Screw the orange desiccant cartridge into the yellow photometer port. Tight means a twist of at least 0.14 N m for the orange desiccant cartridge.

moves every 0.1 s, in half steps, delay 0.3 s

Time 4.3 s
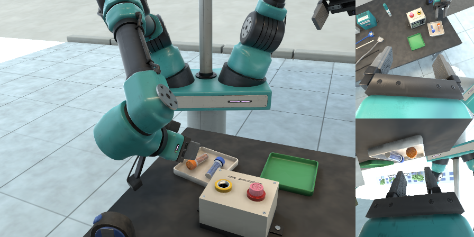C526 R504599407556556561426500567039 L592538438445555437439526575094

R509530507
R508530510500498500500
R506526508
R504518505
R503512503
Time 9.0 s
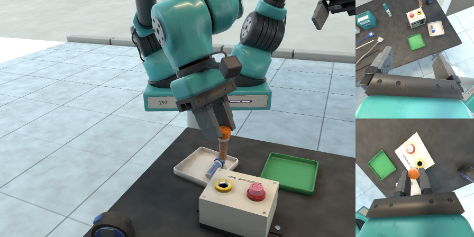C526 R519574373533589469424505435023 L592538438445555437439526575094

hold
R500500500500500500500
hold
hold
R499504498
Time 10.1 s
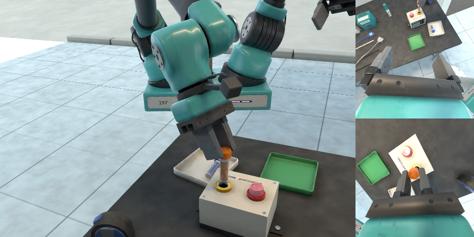C526 R520582371535587464427501431023 L592538438445555437439526575094

R498510501
R498512501
R500512500
R500510500
R500510500
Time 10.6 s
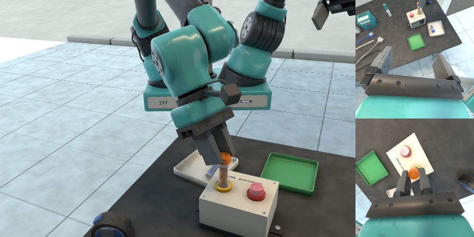C526 R519585371535587464427501431023 L592538438445555437439526575094

R500512500
R500512500
R500510500
R500512500
R500512500
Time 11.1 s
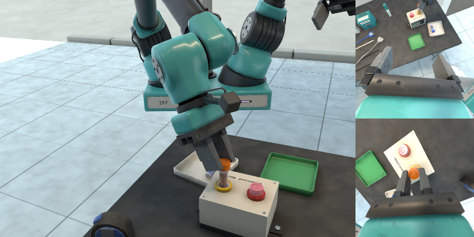C526 R519588371535587464427501432023 L592538438445555437439526575094

R500512500
R500510500
R500510500
R502510499
R502512499
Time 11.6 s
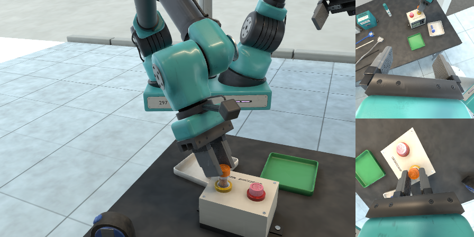C526 R519591371535587464427501431023 L592538438445555437439526575094

R500512500
R498512501
R500510500
R500510500
R500508500
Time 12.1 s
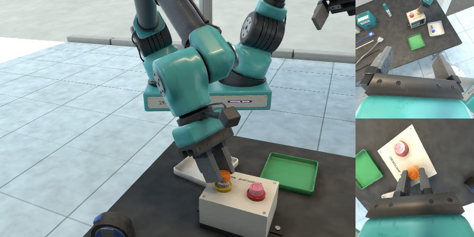C526 R519594371535587464427501431023 L592538438445555437439526575094

R500500500
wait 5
R500500500500500500512
hold
hold
hold
R500500500503498503500
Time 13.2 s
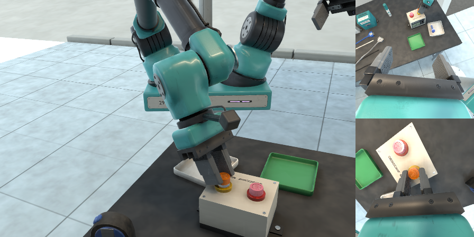C526 R519595371535587464427501431025 L592538438445555437439526575094

R500498500508496508500
R502498499514494514500
R503498497519492520500
R503500497523490523500
R503500497523490525500
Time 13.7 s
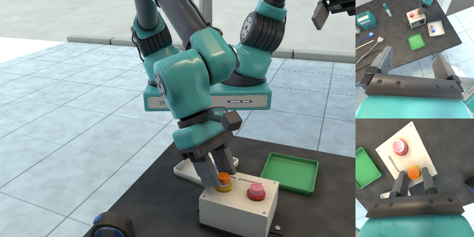C526 R519595371533589467428501430035 L592538438445555437439526575094

R501500497521492526500
R503500497521492526500
R503500497521490524500
R502502499514492518500
R500500500507496512500
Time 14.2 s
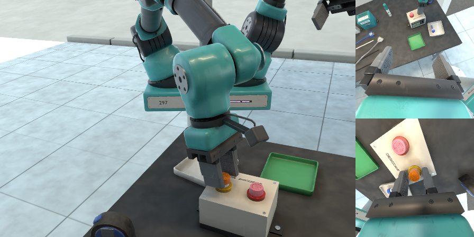C526 R520594370514598488434500425035 L592538438446555437439526575094

hold
hold
hold
hold
R500498500502500499466
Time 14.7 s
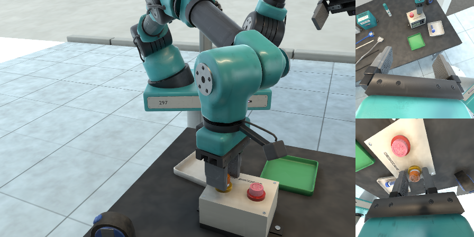C526 R520594370500600500439500421035 L592538438445555437439526575094

hold
R499500498500500500500
hold
R500500500500506500500
R500502500500542500500
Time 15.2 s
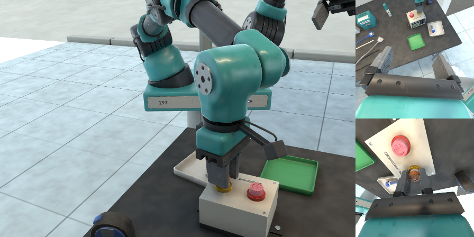C526 R520594370500600500439500421023 L592538438445555437439526575094

R500502500500578500500
R500502500500592500500
R499502498500596500500
R499502498500598500500
R499502498500592500500
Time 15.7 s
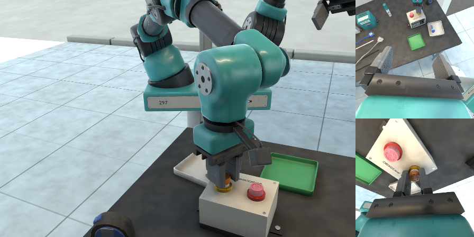C526 R520594370500600500413500451023 L592538438445555437439526575094

R499502498500568500500
R499502498500544500500
R499502498500534500500
R499502498500532500500
R499502498500532500500
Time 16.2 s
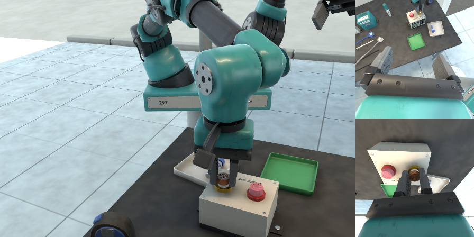C526 R520594370500600500404500527023 L592538438445555437439526575094

R497502499500536500500
R497502499500560500500
R497502499500580500500
R497502499500566500500
R497502499500544500500
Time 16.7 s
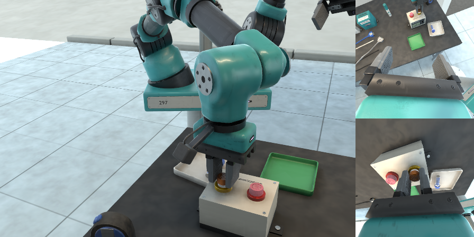C526 R520594370500600500419500558023 L592538438445555437439526575094

R497500499500534500500
R497500499500532500500
R497500499500532500500
R497502499500532500500
R497502499500532500500
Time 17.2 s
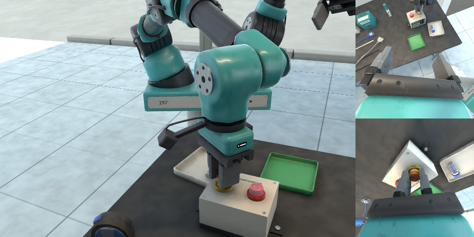C526 R520594370500600500458500591023 L592538438445555437439526575094

R498502501500532500500
R498502501500530500500
R498502501500530500500
R498502501500532500500
R498502501500532500500
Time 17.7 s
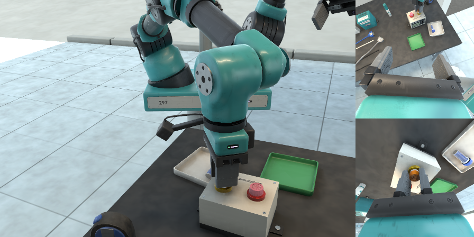C526 R520594370500600500488500599023 L592538438445555437439526575094

R500500500500486500500
hold
hold
hold
hold
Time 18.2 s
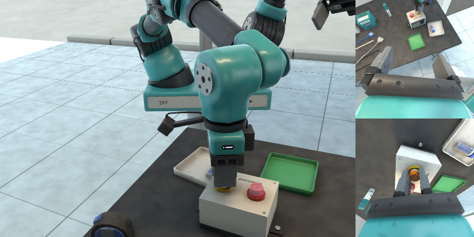C526 R520594370500600500498500600023 L592538438445555437439526575094

R500500500500532500500
R500500500500566500500
R500500500500576500500
R500500500500576500500
R498500501500578500500
R498502501500572500500
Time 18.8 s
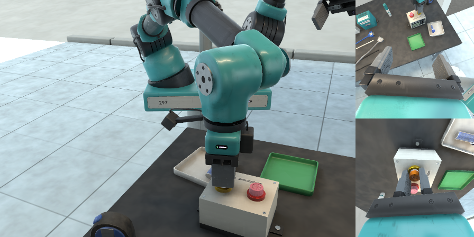C526 R520594370500600500528500596023 L592538438445555437439526575094

R500502500502544499500
hold
R500500500500502500500
hold
hold
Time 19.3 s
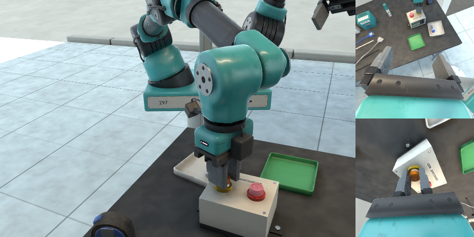C526 R520594370500600500575500566023 L592538438445555437439526575094

R498500501500500500510
R498500501500500500508
R500500500
hold
R500500500500492500500
R500500500500456500500
